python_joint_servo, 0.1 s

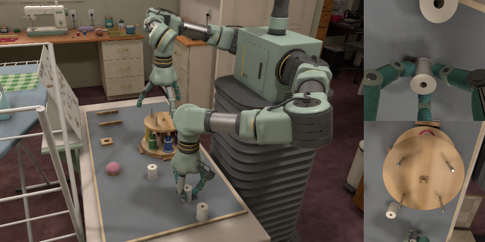R joints 105 14 -94 99 -109 106 76, 452 0 185, 0 0 -100, -91 42 0, 142, tips 0 -89 144, 76 44 143, -76 44 143. L joints 96 53 -108 107 -118 91 74, 473 294 44, 0 0 -100, 67 74 0, 25, tips 0 19 146, 18 -10 146, -18 -10 146. Torso joints 367. Base. Camera 723 910 638, -31 -82 -48, -94 34 2
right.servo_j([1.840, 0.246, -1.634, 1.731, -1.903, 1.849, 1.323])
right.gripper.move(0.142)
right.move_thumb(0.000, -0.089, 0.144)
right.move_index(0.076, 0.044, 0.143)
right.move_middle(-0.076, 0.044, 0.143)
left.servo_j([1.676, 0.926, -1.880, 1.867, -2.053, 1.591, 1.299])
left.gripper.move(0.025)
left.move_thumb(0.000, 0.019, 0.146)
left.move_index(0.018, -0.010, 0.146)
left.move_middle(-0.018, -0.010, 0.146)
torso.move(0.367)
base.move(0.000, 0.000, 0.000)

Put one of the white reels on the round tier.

right.servo_j([1.843, 0.259, -1.636, 1.738, -1.902, 1.850, 1.317])
right.move_thumb(0.000, -0.082, 0.147)
right.move_index(0.072, 0.042, 0.145)
right.move_middle(-0.073, 0.042, 0.145)
left.servo_j([1.695, 0.925, -1.877, 1.874, -2.045, 1.610, 1.295])
left.gripper.move(0.010)
left.move_thumb(0.000, 0.011, 0.142)
left.move_index(0.007, -0.004, 0.140)
left.move_middle(-0.006, -0.004, 0.141)
